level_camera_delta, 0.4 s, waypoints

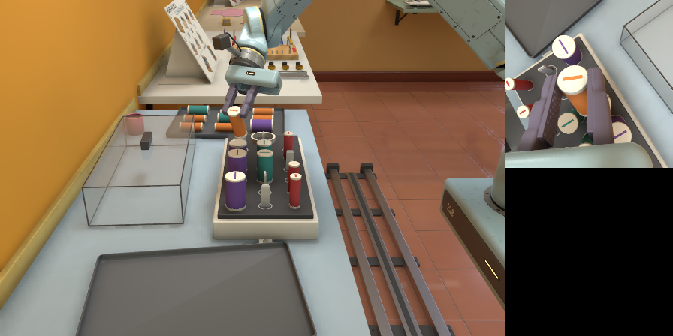R -44 300 892, -32 66 -68, -92 -3 40, 24. Base. Camera 514, 0 43 90, 100 0 0

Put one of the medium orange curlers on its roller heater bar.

R534511582461463509490 B500500500
